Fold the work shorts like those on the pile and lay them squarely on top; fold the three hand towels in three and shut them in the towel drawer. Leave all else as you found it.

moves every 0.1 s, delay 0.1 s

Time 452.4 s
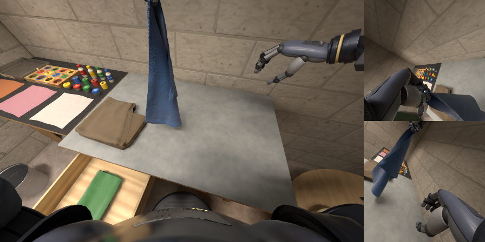C553 R569558340474593526435463566038t515520625i521574625m504573625r487574622l472576609e638542247 L485511342471596503554519418000t515463625i521449626m503450626r487453621l472451609e442483282 E500553

L491501502494486503500e523500497
L491501503494487503500e526500495
L492501502494487503500e529499493
L493501501494488503500e529500492
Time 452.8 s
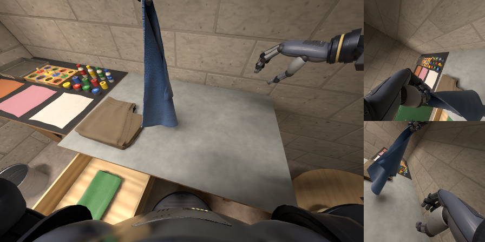C553 R569557340474593526435463566038t515520625i521574625m504573625r487574622l472576609e638541247 L481511343467594488569515429000t514463625i521449626m503450626r487453621l472451609e452482280 E500553

L494500501495491503500e525501494
L495500501497493502500e519502496
Le511502498
hold
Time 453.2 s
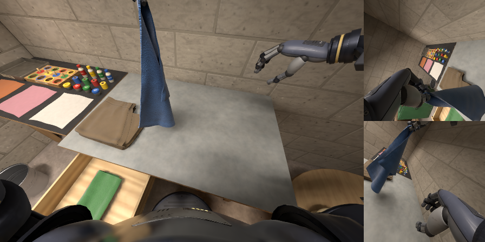C553 R569558340474593526435463566038t515520625i521574625m504573625r487574622l472576609e637542247 L478512343467591476579513440000t514463625i521449626m503450626r487453621l472451609e464483277 E500553

L499499500
hold
hold
hold
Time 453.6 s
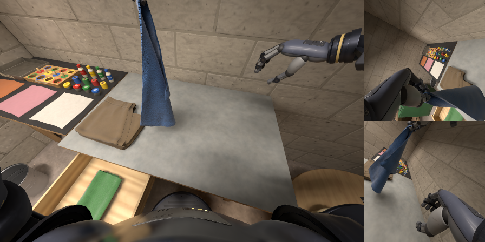C553 R569557340474593526435463566038t515520625i521574625m504573625r487574622l472576609e638541247 L478511343467591476579513440000t514463625i521449626m503450626r487453621l472451609e464483277 E500553

hold
hold
hold
hold
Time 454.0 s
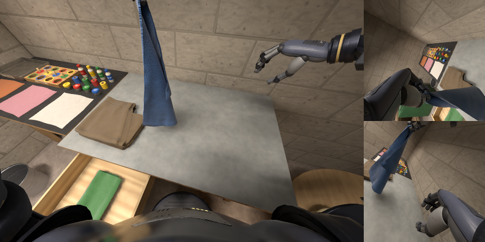C553 R569557340474593526435463566038t515520625i521574625m504573625r487574622l472576609e638541247 L478512343466591476579513440000t514463625i521449626m503450626r487453621l472451609e464483277 E500553

hold
hold
hold
hold
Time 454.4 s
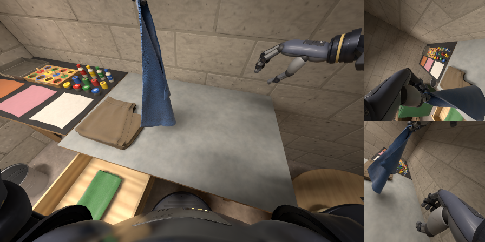C553 R569557340474593526435463566038t515520625i521574625m504573625r487574622l472576609e638541247 L478512343466591476579513440000t514463625i521449626m503450626r487453621l472451609e464483277 E500553

hold
hold
hold
hold
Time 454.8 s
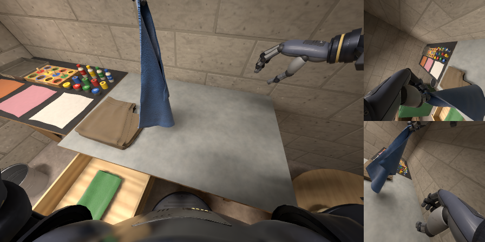C553 R569557340474593526435463566038t515520625i521574625m504573625r487574622l472576609e638541247 L478512343466591476579513440000t514463625i521449626m503450626r487453621l472451609e464483277 E500553

hold
hold
hold
hold
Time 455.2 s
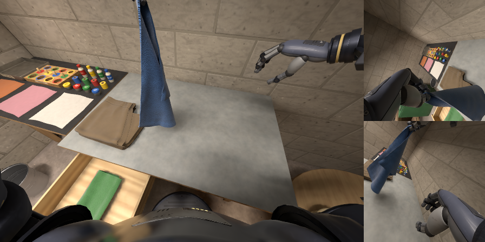C553 R569557340474593526435463566038t515520625i521574625m504573625r487574622l472576609e638541247 L478512343466591476579513440000t514463625i521449626m503450626r487453621l472451609e464483277 E500553

hold
hold
hold
hold
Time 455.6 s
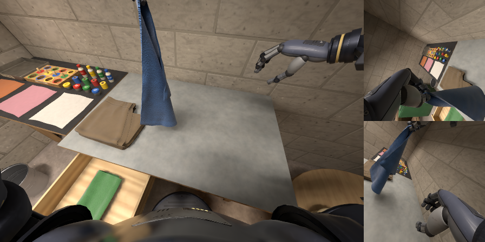C553 R569557340474593526435463566038t515520625i521574625m504573625r487574622l472576609e638541247 L478512343466591476579513440000t514463625i521449626m503450626r487453621l472451609e464483277 E500553

hold
hold
hold
hold
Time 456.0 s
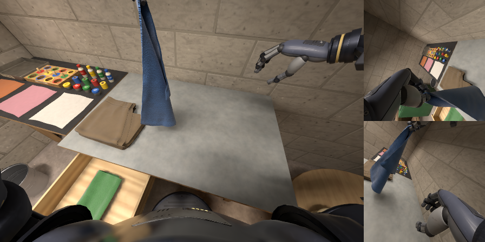C553 R569557340474593526435463566038t515520625i521574625m504573625r487574622l472576609e638541247 L478512343466591476579513440000t514463625i521449626m503450626r487453621l472451609e464483277 E500553

hold
hold
hold
hold
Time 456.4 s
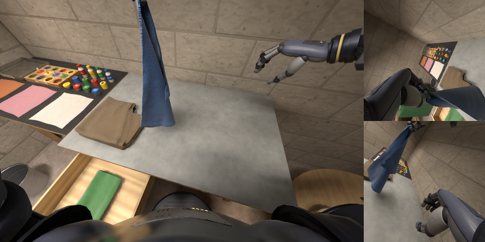C553 R569557340474593526435463566038t515520625i521574625m504573625r487574622l472576609e638541247 L478512343466591476579513440000t514463625i521449626m503450626r487453621l472451609e464483277 E500553

hold
hold
hold
hold
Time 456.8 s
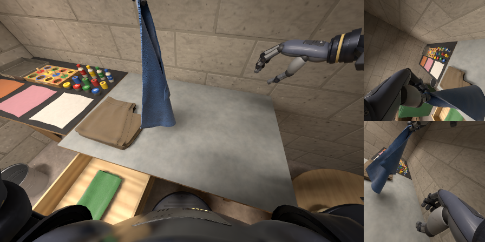C553 R569557340474593526435463566038t515520625i521574625m504573625r487574622l472576609e638541247 L478512343466591476579513440000t514463625i521449626m503450626r487453621l472451609e464483277 E500553

hold
hold
hold
hold
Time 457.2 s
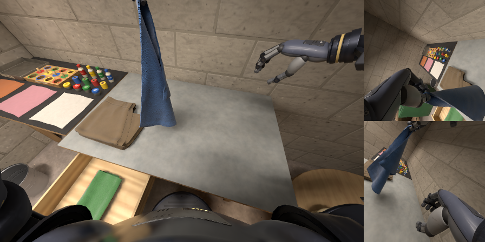C553 R569557340474593526435463566038t515520625i521574625m504573625r487574622l472576609e638541247 L478512343466591476579513440000t514463625i521449626m503450626r487453621l472451609e464483277 E500553

hold
hold
hold
hold
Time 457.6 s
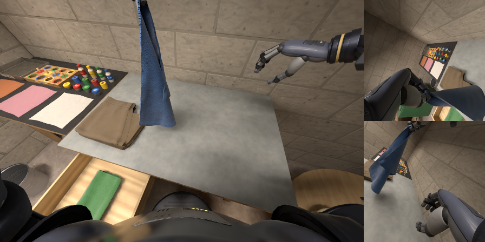C553 R569557340474593526435463566038t515520625i521574625m504573625r487574622l472576609e638541247 L478512343466591476579513440000t514463625i521449626m503450626r487453621l472451609e464483277 E500553

hold
hold
hold
hold
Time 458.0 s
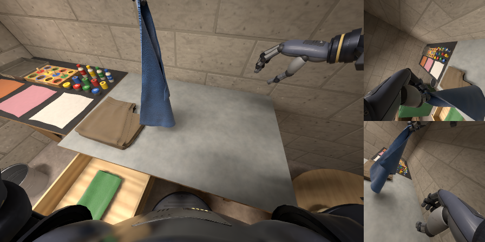C553 R569557340474593526435463566038t515520625i521574625m504573625r487574622l472576609e638541247 L478512343466591476579513440000t514463625i521449626m503450626r487453621l472451609e464483277 E500553

hold
hold
hold
hold
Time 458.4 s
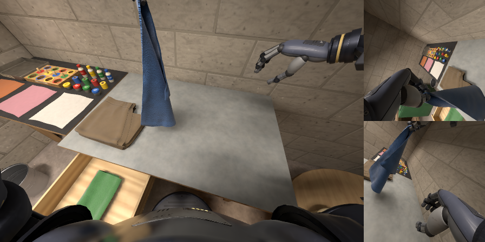C553 R569557340474593526435463566038t515520625i521574625m504573625r487574622l472576609e638541247 L478512343466591476579513440000t514463625i521449626m503450626r487453621l472451609e464483277 E500553

hold
hold
hold
hold
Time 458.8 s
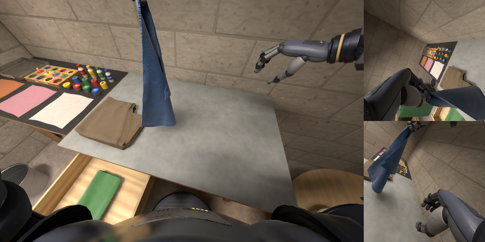C553 R569557340474593526435463566038t515520625i521574625m504573625r487574622l472576609e638541247 L478512343466591476579513440000t514463625i521449626m503450626r487453621l472451609e464483277 E500553

hold
hold
hold
hold
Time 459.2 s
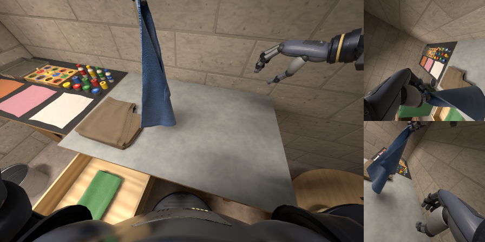C553 R569557340474593526435463566038t515520625i521574625m504573625r487574622l472576609e638541247 L478512343466591476579513440000t514463625i521449626m503450626r487453621l472451609e464483277 E500553

hold
hold
hold
hold
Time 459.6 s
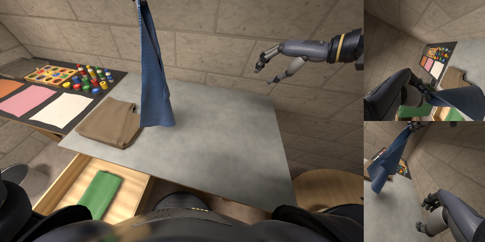C553 R569557340474593526435463566038t515520625i521574625m504573625r487574622l472576609e638541247 L478512343466591476579513440000t514463625i521449626m503450626r487453621l472451609e464483277 E500553

hold
hold
hold
hold
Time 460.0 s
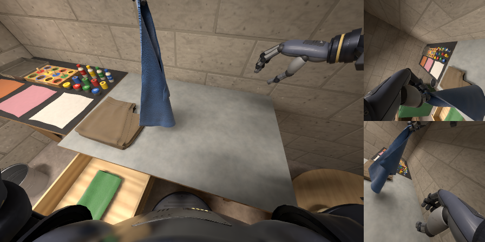C553 R569557340474593526435463566038t515520625i521574625m504573625r487574622l472576609e638541247 L478512343466591476579513440000t514463625i521449626m503450626r487453621l472451609e464483277 E500553

hold
hold
hold
hold
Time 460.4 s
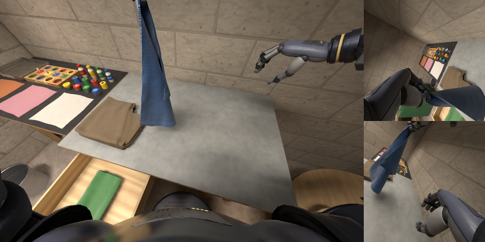C553 R569557340474593526435463566038t515520625i521574625m504573625r487574622l472576609e638541247 L478512343466591476579513440000t514463625i521449626m503450626r487453621l472451609e464483277 E500553

hold
hold
R500499500
R500497500e500497499 Le499497500
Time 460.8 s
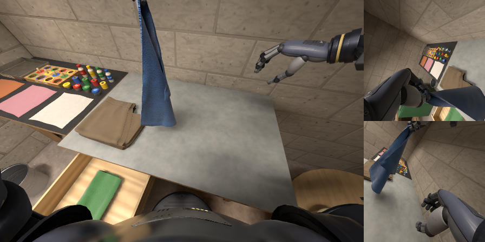C553 R569557340474593526435463566038t515520625i521574625m504573625r487574622l472576609e638541247 L478512343466591476579513440000t514463625i521449626m503450626r487453621l472451609e464483277 E500553

R500495500e501495498
R499493500e500492500
R499492499e500493500 L500501499e498492500
R500490499e500491499 Le498490500
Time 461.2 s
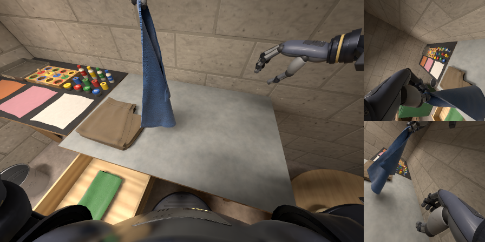C553 R569557341474593526435463566038t515520625i521574625m504573625r487574622l472576609e638541247 L478513343466591476579513440000t514463625i521449626m503450626r487453621l472451609e463483277 E500553

R500489500e500489499 L500500500e498488500
R500487500e500487500 Le498486501
R500486500e500486500 Le498485501
R500484500e500484499 Le497484501
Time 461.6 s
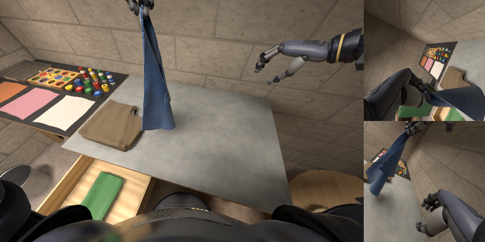C553 R569557340474593526435463566038t515520625i521574625m504573625r487574622l472576609e638541247 L478519343466591476579513440000t514463625i521449626m503450626r487453621l472451609e462482277 E500553

R499483500e500483499 Le497483502
R499481500e500482500 Le498482502
R500481500e500481499 Le498481502
R500480500e500480499 Le498481503
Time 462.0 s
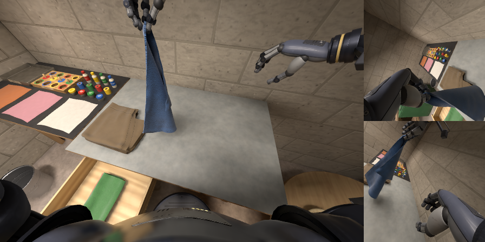C553 R569557340474593526435463566038t515520625i521574625m504573625r487574622l472576609e638540247 L478527343466591476579513440000t514463625i521449626m503450626r487453621l472451609e461482278 E500553

R500479500e500480499 Le498481503
R500478500e500479500 Le499481504
R500477500e500478500 Le499481504
R499477499e500478500 Le500481504
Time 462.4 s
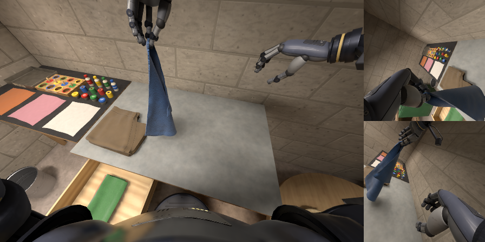C553 R569557341474593526435463566038t515520625i521574625m504573625r487574622l472576609e638540247 L478536343466591476579513440000t514463625i521449626m503450626r487453621l472451609e460482279 E500553

R499477499e500478500 Le500482504
R500476500e500479500 Le500483505
R500477500e500479500 Le500483505
R500479500e500479500 Le501483505
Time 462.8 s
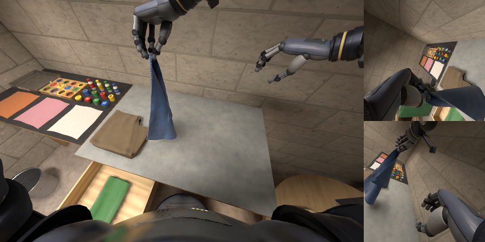C553 R569556340474593526435463566038t515520625i521574625m504573625r487574622l472576609e637540247 L478545343466591476579513440000t514463625i521449626m503450626r487453621l472451609e460484281 E500553

R500479500e500479500 Le502483505
R500479500e500479500 Le502483506
R500479500e500479500 Le502483506
R500478500e500479499 Le502484506
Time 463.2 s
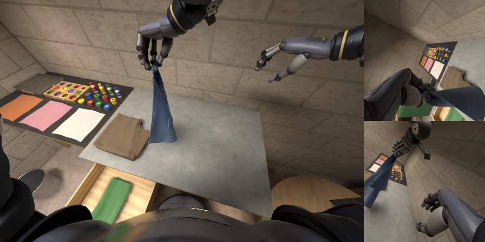C553 R569556340474593526435463566038t515520625i521574625m504573625r487574622l472576609e637540247 L478554343466591476579513440000t514463625i521449626m503450626r487453621l472451609e461486284 E500553

R499479500e500480499 Le502485506
R499480500e500480499 Le502485506
R500482500e500481499 Le503485506
R500482499e500481499 Le503485506
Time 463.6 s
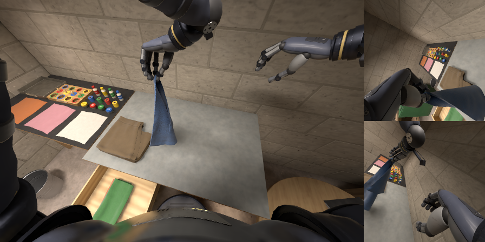C553 R569556341474593526435463566038t515520625i521574625m504573625r487574622l472576609e637540247 L478562343467591476579513440000t514463625i521449626m503450626r487453621l472451609e462488286 E500553

R500483499e500481499 Le503486507
R500484500e500482499 Le503486506
R499486500e500485499 Le503489505
R499487500e500487500 Le502491504
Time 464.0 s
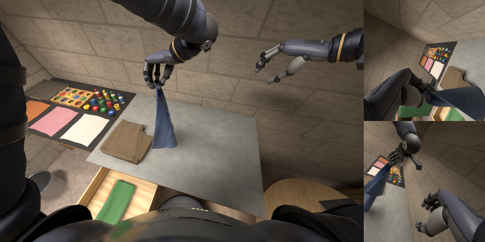C553 R569557340474593526435463566038t515520625i521574625m504573625r487574622l472576609e638541247 L478571343466591476579513440000t514463625i521449626m503450626r487453621l472451609e464491289 E500553

R500489500e500489500 Le501493503
R500490500e500491499 Le501493503
R500492499e500493500 L500499500
R500494499e500493499
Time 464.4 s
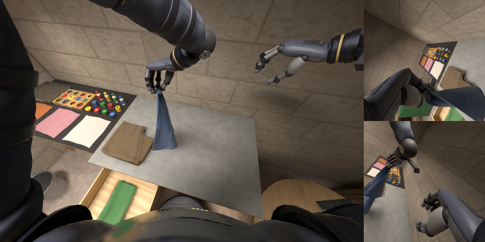C553 R569557341474593526435463566038t515520625i521574625m504573625r487574622l472576609e638542247 L478575343466591476579513440000t514463625i521449626m503450626r487453621l472451609e464493290 E500553

R500496500
R499497500
L499499499
hold
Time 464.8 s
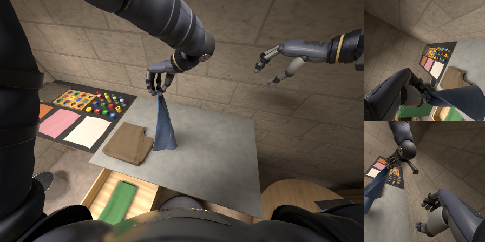C553 R569557340474593526435463566038t515520625i521574625m504573625r487574622l472576609e638541247 L478577343466591476579513440000t514463625i521449626m503450626r487453621l472451609e464493291 E500553

hold
L500499500
hold
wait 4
L498499500501497500500
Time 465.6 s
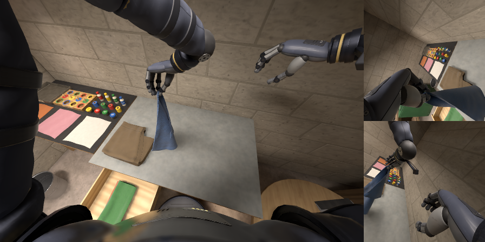C553 R569557340474593526435463566038t515520625i521574625m504573625r487574622l472576609e638541247 L478576343466591476579513440000t514463625i521449626m503450626r487453621l472451609e464493291 E500553

L497498500502494499500e494502505
L496497501503491499500e489504509
L494496502504488499500e487506511
L493496502505486499500e487507511
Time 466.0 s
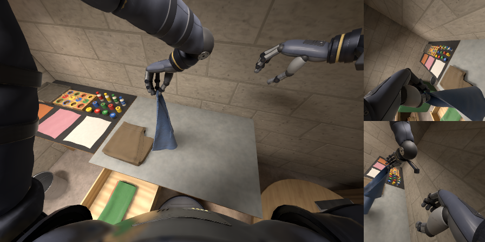C553 R569557340474593526435463566038t515520625i521574625m504573625r487574622l472576609e637541247 L477576343469592476583514446000t514463625i521449626m503450626r487453621l472451609e462494293 E500553

L493495502505486499500e486508511
L493495501505486499500e486508510
L493495501505485499500e485508510
L493496501505485498500e485508510
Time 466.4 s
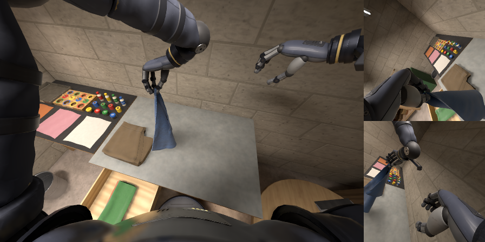C553 R569557340474593526435463566038t515520625i521574625m504573625r487574622l472576609e638541247 L474574344476595478594516469000t513463625i521449626m503450626r487453621l472451609e455498298 E500553

L493496502505485498500e485509509
L492496502505485499500e486508508
L492496501505485499500e490505505
L493495501505486499500
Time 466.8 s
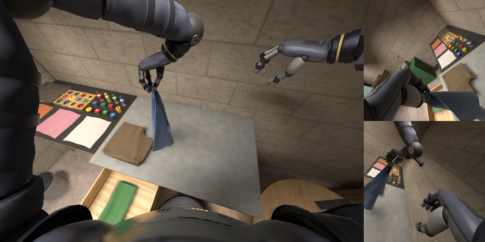C553 R569557340474593526435463566038t515520625i521574625m504573625r487574622l472576609e638541247 L471573345483597480598515491000t513463625i521450626m503449626r487453621l472451609e449501301 E500553

L494496500504487499500
L496496500503490499500
L497498500503493500500
L498499501502496500500
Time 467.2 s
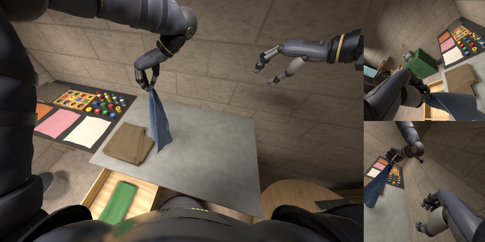C553 R569557340474593526435463566038t515520625i521574625m504573625r487574622l472576609e638541247 L469571345487598483599514508000t512463625i521450626m503449626r487453621l472451609e448501301 E500553

hold
hold
hold
hold
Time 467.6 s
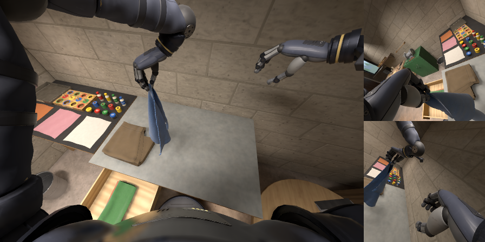C553 R569557340474593526435463566038t515520625i521574625m504573625r487574622l472576609e638541247 L469571345488598484598514512000t512463625i521450626m503449626r487453621l472451609e448502301 E500553

hold
hold
hold
hold
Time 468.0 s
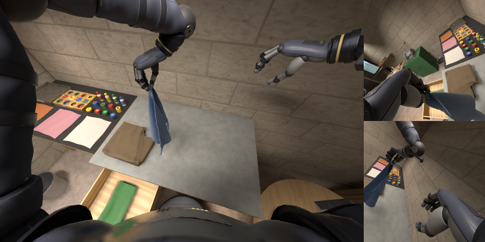C553 R569557340474593526435463566038t515520625i521574625m504573625r487574622l472576609e638541247 L469571345488598484598514511000t512463625i521450626m503449626r487453621l472451609e448502301 E500553

hold
hold
hold
hold
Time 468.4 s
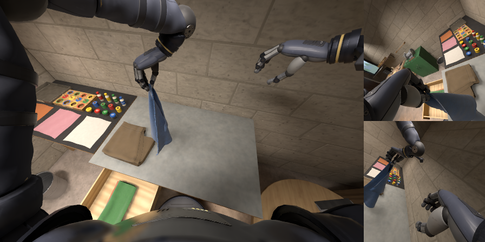C553 R569557340474593526435463566038t515520625i521574625m504573625r487574622l472576609e638541247 L469571345488598484598514511000t512463625i521450626m503449626r487453621l472451609e448502301 E500553

hold
hold
hold
hold
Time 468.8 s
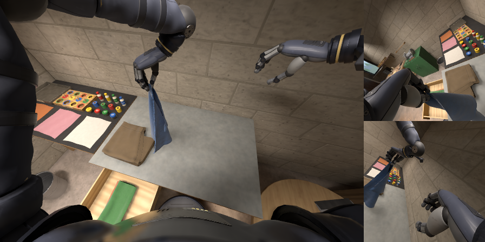C553 R569557340474593526435463566038t515520625i521574625m504573625r487574622l472576609e638541247 L469571345488598484598514511000t512463625i521450626m503449626r487453621l472451609e448502301 E500553

hold
hold
hold
hold
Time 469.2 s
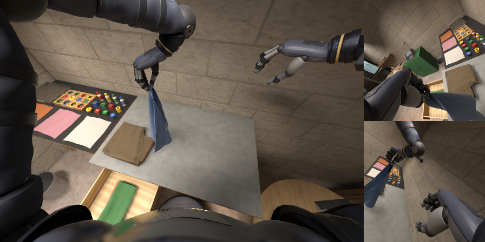C553 R569557340474593526435463566038t515520625i521574625m504573625r487574622l472576609e638541247 L469571345488598484598514511000t512463625i521450626m503449626r487453621l472451609e448502301 E500553

hold
hold
hold
hold
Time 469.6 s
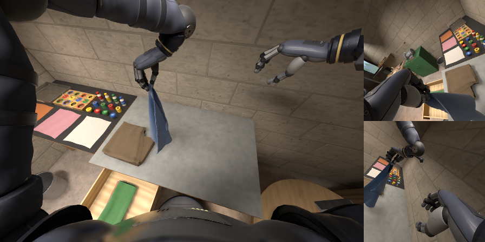C553 R569557340474593526435463566038t515520625i521574625m504573625r487574622l472576609e638541247 L469571345488598484598514511000t512463625i521450626m503449626r487453621l472451609e448502301 E500553

hold
hold
hold
hold
hold
